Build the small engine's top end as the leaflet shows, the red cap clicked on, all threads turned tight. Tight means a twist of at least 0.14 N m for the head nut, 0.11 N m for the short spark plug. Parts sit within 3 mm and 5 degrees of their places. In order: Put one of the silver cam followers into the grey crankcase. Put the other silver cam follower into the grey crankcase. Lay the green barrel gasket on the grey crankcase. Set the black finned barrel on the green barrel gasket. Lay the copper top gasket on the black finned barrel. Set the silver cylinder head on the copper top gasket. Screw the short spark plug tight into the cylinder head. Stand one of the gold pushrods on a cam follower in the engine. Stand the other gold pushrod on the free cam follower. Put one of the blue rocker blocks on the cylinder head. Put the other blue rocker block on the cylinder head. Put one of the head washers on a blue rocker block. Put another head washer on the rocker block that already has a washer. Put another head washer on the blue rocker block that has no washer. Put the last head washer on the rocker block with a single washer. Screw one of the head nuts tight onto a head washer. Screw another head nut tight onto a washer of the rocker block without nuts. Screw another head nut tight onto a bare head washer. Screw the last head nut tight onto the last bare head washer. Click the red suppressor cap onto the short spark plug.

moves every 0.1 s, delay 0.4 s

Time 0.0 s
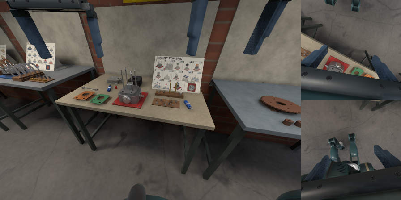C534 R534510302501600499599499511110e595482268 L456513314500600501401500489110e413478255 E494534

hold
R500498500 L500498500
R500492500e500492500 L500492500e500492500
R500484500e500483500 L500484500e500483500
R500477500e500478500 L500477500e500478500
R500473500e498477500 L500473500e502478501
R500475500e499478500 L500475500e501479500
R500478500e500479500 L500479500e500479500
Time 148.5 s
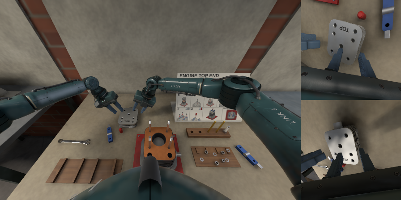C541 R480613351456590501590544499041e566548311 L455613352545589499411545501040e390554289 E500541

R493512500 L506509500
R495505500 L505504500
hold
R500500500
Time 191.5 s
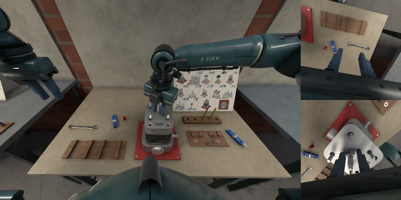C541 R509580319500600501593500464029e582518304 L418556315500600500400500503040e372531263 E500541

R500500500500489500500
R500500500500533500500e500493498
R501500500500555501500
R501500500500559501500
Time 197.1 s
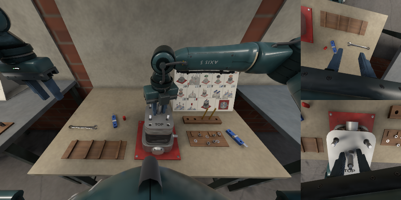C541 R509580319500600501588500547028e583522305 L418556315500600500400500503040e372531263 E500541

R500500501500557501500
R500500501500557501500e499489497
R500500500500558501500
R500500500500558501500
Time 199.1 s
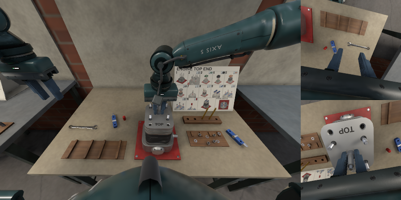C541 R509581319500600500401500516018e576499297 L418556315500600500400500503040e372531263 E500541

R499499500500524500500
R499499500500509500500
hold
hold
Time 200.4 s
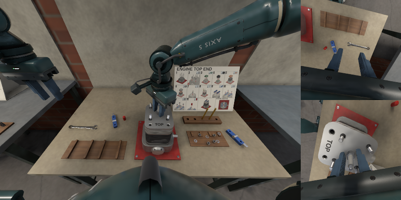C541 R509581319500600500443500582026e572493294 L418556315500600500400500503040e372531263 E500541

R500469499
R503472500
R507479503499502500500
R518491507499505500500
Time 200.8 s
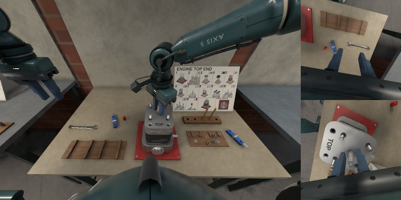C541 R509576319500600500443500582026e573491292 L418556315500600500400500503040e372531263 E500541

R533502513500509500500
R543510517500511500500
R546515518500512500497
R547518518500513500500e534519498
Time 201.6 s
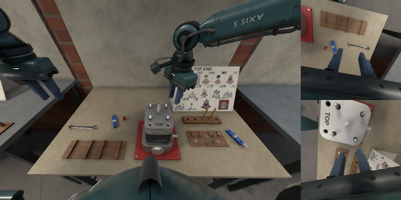C541 R529570327500600500459500591026e591494286 L418556315500600500400500503040e372531263 E500541

R546520517500513500500e526528494
R546520518500513500500e523526493
R546521518500513500500
R544523517500511500500e515522494
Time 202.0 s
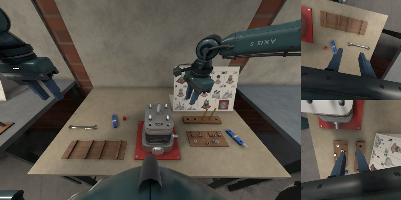C541 R551579335500600500479500598026e605507286 L418556315500600500400500503040e372531263 E500541

R543526516501508499500e513524496
R536526513501505499500
R524523509
R512517505
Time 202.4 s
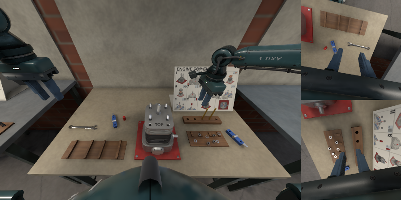C541 R568587342499600500495500600026e614518283 L418556315500600500400500503040e372531263 E500541

R504508502
R501501501500500500500
hold
hold
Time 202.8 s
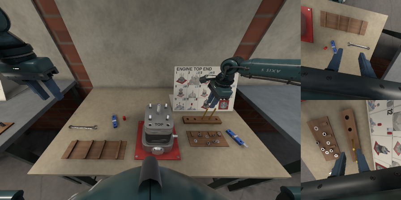C541 R581598347499600501502499600026e616524283 L418556315500600500400500503040e372531263 E500541

hold
hold
R499500500
hold
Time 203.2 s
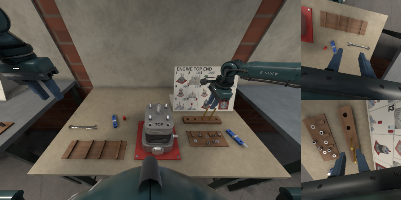C541 R582599347499600501502499600026e616524283 L418556315500600500400500503040e372531263 E500541

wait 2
R498506502499499500500
R497513504
R498514503
R500512501
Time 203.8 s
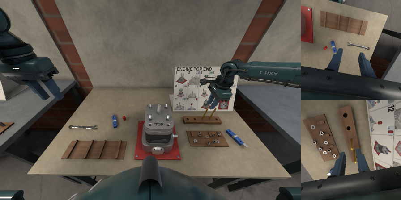C541 R581599347499600501501499600026e616524283 L418556315500600500400500503040e372531263 E500541

R500510500
R500509500
R500506500
hold
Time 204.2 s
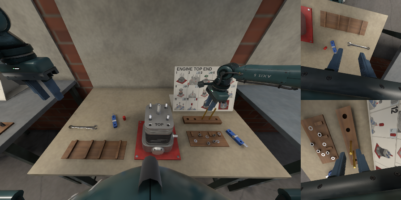C541 R581604348499600500501500600026e615527285 L418556315500600500400500503040e372531263 E500541

hold
R500500500500500500474
hold
hold
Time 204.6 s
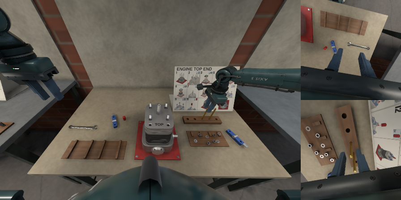C541 R581606348499600500501500600026e615528285 L418556315500600500400500503040e372531263 E500541

hold
hold
hold
hold
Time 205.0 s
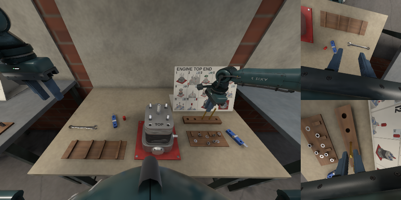C541 R581606348499600500501500600008e615528285 L418556315500600500400500503040e372531263 E500541

hold
R500490500
R500479500500499500500
R499470500500495500500
R499465500500490500500
R498460498500486500500
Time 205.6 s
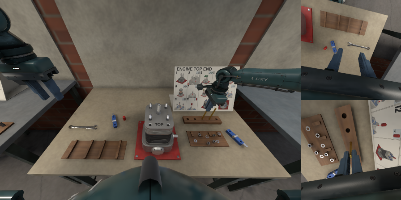C541 R581604348499600500500500600007e615527285 L418556315500600500400500503040e372531263 E500541

R495456497500484500500
R491455495500482500500e497482496
R487455493499481500500e495481497
R482458490500482500500e495483497
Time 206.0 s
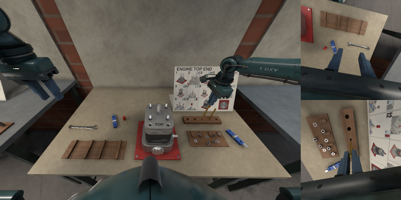C541 R580590348499600500487500599007e616522283 L418556315500600500400500503040e372531263 E500541

R478460488500482500500
R474464486500482500500
R470467485500482500500
R467472483500482500500
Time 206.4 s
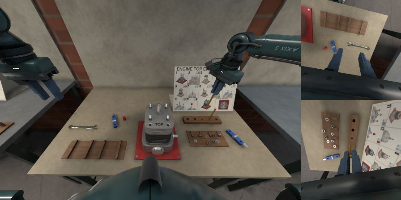C541 R575571345499600500462500592007e614515281 L418556315500600499400500503040e372531263 E500541

R465475481500482500500
R463479480500482500500
R461482480500482500500
R461484479499481500500e484485506
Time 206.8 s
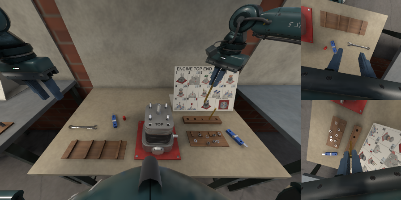C541 R561556337500600500436500576007e611509281 L418556315500600500400500503040e372531263 E500541

R461485479499481500500
R460485479500482501500
R460485479500482501500
R460485479500482500500
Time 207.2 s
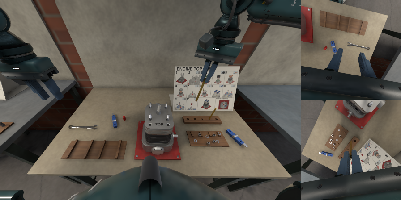C541 R545548328500600500417500556007e605504283 L418556315500600500400500503040e372531263 E500541

R460486478500482500500
R460488478500482500500
R460491478500482501500
R459496478500483501500
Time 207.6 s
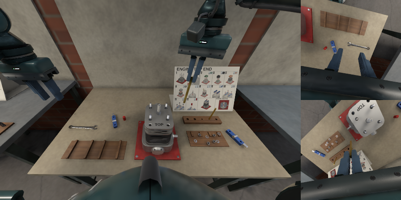C541 R530543320500600500406500535007e596498287 L418556315500600500400500503040e372531263 E500541

R459503479500485500500e470492506
R465514482500491500500
R472524486
R484528491
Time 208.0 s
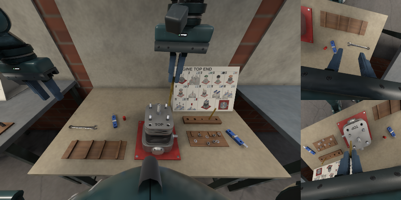C541 R510539310500600500400500506007e584494290 L418556315500600500400500503040e372531263 E500541

R494526496
R499515499
hold
hold
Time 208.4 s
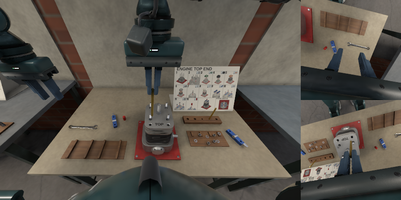C541 R501547304500600500400500501007e575493293 L418556315500600500400500503040e372531263 E500541

hold
hold
R500500501
R501500501
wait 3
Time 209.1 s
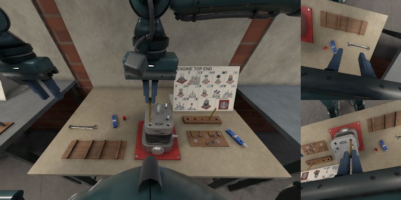C541 R501551304500600500400500501007e575495294 L418556315500600500400500503040e372531263 E500541

R500506500
R500512500
R500512500499500500500
R500508500
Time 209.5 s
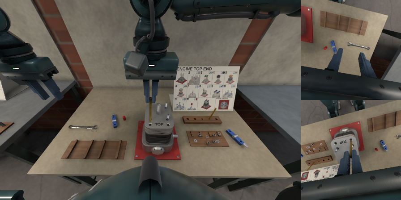C541 R501551304500600500400500501007e575495294 L418556315500600500400500503040e372531263 E500541

R500507500
R500507500
hold
hold
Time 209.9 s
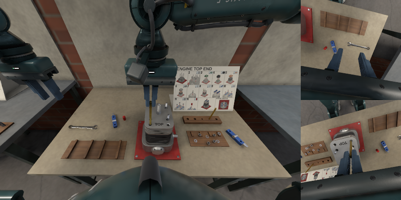C541 R501555304500600499400500501007e575496295 L418556315500600500400500503040e372531263 E500541

R500500500
hold
R500502500
R500510500
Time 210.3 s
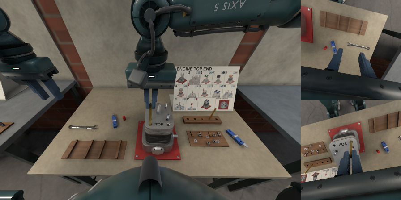C541 R501557304500600499400500501007e576497296 L418556315500600500400500503040e372531263 E500541

R500520500
R500526501
R500528501
R500528500
R500527500
R500523500501500500500
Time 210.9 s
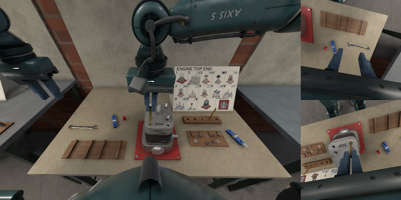C541 R501565304500600499400500501007e575500298 L418556315500600500400500503040e372531263 E500541

R500519500e497503503
R501514500
R500509501500500500513
R501505501
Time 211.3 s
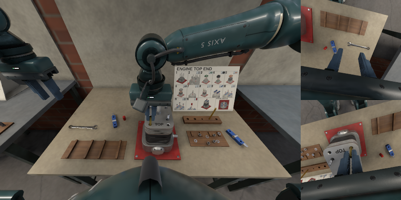C541 R501575304500600499400500501007e574504301 L418556315500600500400500503040e372531263 E500541

hold
hold
hold
hold
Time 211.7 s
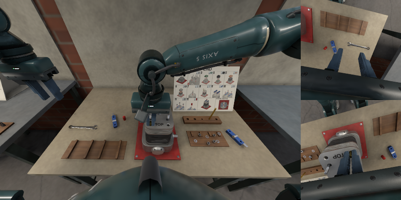C541 R501580305500600500400500501016e574505301 L418556315500600500400500503040e372531263 E500541

R499486500
R500473500
R502465501500504500500
R507465502500507500500
R518468508500510500500
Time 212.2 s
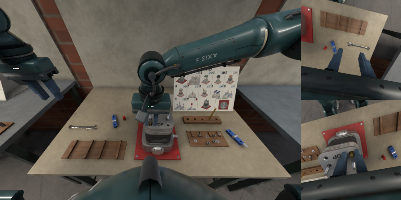C541 R501580305500600500400500501020e574505301 L418556315500600500400500503040e372531263 E500541

R530475514500513500500
R541488519500515499500
R548500522500515499503
R550510522500515500500
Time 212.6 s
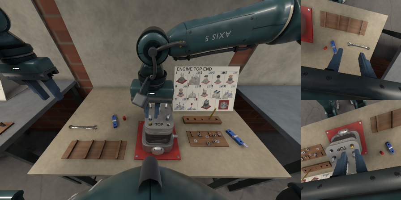C541 R505564306500600500401500510020e579499296 L418556315500600500400500503040e372531263 E500541

R549516522500516500500e535513486
R548519522500516499500e530513486
R547519522500516499500e528515487
R548520522500515500500e527517487
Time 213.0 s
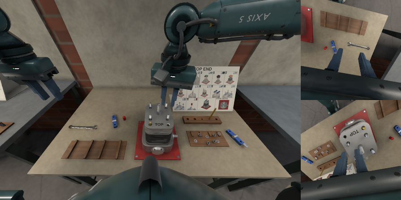C541 R521562314500600500404500529023e595502291 L418556315500600500400500503040e372531263 E500541

R548520522500515500500e524516487
R548521522500516499500
R547520522501516499500
R547520521501515499500
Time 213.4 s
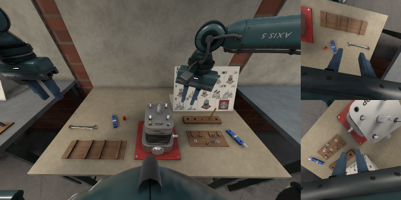C541 R541570323500600500414500551023e607509285 L418556315500600500400500503040e372531263 E500541

R548521521500515499500
R547522521500516500500
R546523521500515500500
R545524521500512499500e505510497
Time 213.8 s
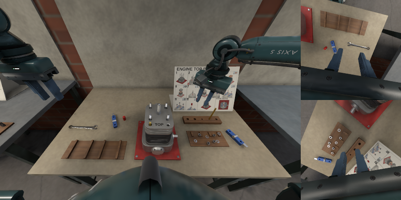C541 R561578333500600500428500569023e616516280 L418556315500600500400500503040e372531263 E500541

R543526519500509499500e502510501
R532525514501505500500e501510503
R520522509501502500500
R509513504
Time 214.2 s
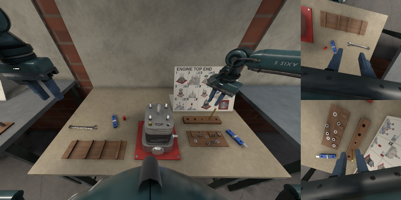C541 R581588342500600500445500583023e619522278 L418556315500600500400500503040e372531263 E500541

hold
hold
hold
hold
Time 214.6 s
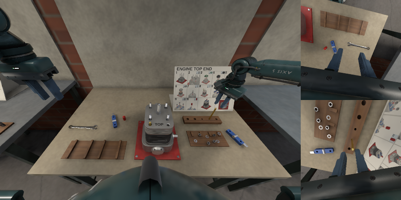C541 R593598347500600500451500587023e619525279 L418556315500600500400500503040e372531263 E500541

hold
R499500500
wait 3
R497507502499500500500
R496513504499500501500
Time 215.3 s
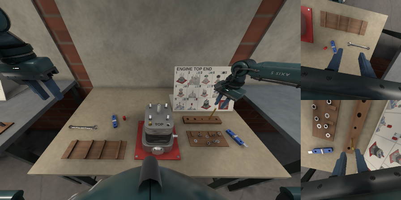C541 R593598347500600500451500587023e619525279 L418556315500600500400500503040e372531263 E500541

R497514503
R499512501
R499510500
R500509500
R500506500
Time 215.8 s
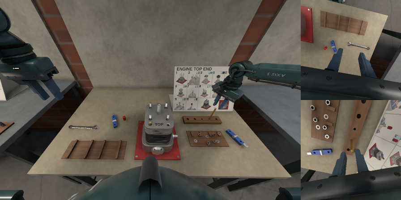C541 R592602348499600499451500587023e618527281 L418556315500600500400500503040e372531263 E500541

hold
hold
R500500500500499500477
hold
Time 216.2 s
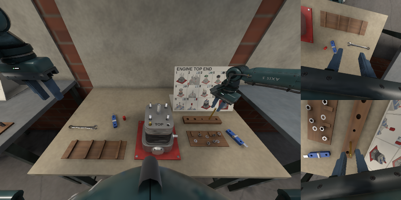C541 R592606349499600499451500587023e618528282 L418556315500600500400500503040e372531263 E500541

hold
hold
hold
hold
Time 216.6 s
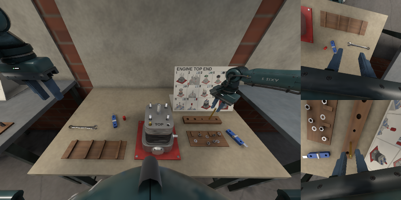C541 R592606348499600499450500587013e618528282 L418556315500600500400500503040e372531263 E500541

R500489500
R500478500
R498468499500496500500
R494462497499491500500
R486457493500487500500
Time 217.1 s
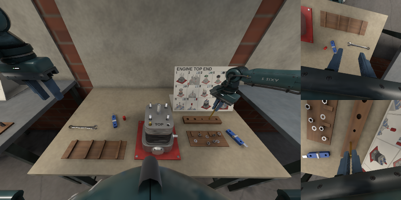C541 R592605348499600499450500587007e618528281 L418556315500600500400500503040e372531263 E500541

R478455487500485500500
R470458482500483500500e498481494
R464463480499483500500
R460468478499483500500
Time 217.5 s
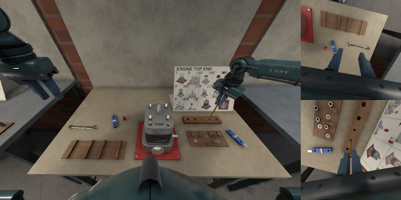C541 R590591348499600499443500582007e619523279 L418556315500600500400500503040e372531263 E500541

R458472476500483500500
R456476475500483500500
R455478474500483500500
R455479475500483501500e486483506
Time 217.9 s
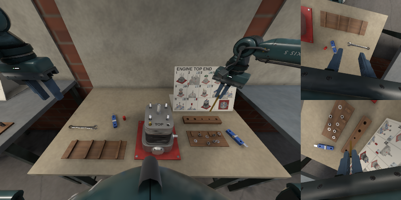C541 R575573339500600499422501563007e617515277 L418556315500600499400500503040e372531263 E500541

R455479474499483501500e484481507
R455479474499483500500e481482509
R454480474500483500500e478482510
R454481474500483501500
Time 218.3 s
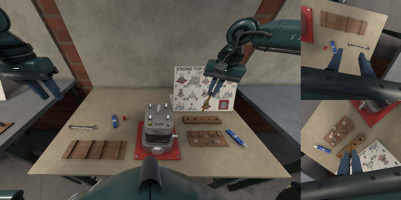C541 R556563327500600500409500541007e613509279 L418556315500600499400500503040e372531263 E500541

R454481474500484501500
R455484474500487500500
R457489476500490500500
R468498482500494501500
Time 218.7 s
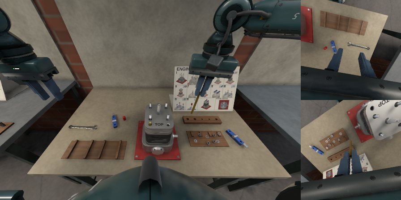C541 R539555318501600500402501520007e604501283 L418556315500600499400500503040e372531263 E500541

R481505489
R492506495
hold
hold
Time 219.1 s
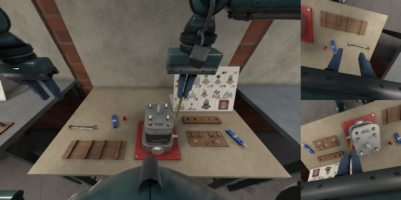C541 R521550307501600500400501502007e592495287 L418556315500600500400500503040e372531263 E500541

hold
hold
hold
hold
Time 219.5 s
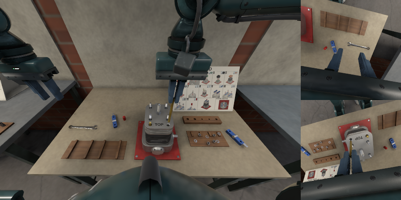C541 R518551305500600500400500501007e591495288 L418556315500600500400500503040e372531263 E500541

hold
R501506499
R501512498
R501512499e501501500
R500509500
R500507500
R500507500
hold
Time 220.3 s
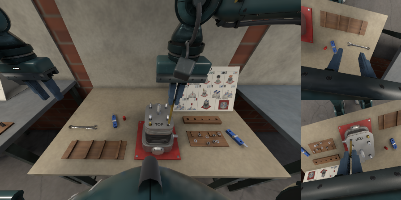C541 R518555304500600500400500501007e591496288 L418556315500600500400500503040e372531263 E500541

R500502500
hold
hold
R500510500
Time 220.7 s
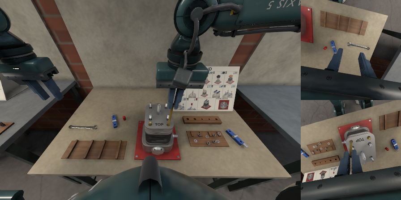C541 R518558304500600500400500501007e591497289 L418556315500600500400500503040e372531263 E500541

R500521500
R500527500
R500527500
R500528500
R500527500
